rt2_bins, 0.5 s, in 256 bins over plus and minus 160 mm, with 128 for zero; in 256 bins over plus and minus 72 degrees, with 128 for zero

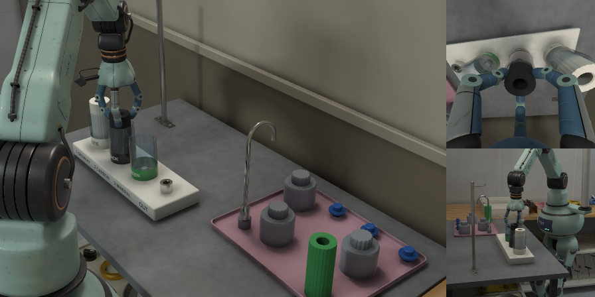R 526 243 979, -1 -2 -100, 86 51 -2, 44, tips 0 -31 146, 26 15 146, -26 14 146. Base. Camera -549 -625 1647, 77 41 -49, 48 -88 0

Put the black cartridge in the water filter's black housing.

0 128 128 128 128 128 128 138 128 107 132 149 141 134 106 142 134 128 128 128
